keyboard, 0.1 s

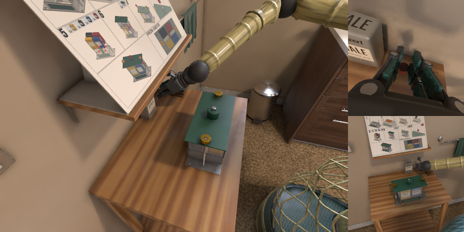R -104 513 676, -76 59 27, 34 1 94, 21. Camera 581, -5 71 70, 100 7 0

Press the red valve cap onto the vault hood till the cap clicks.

> d12 r14 s14 x9
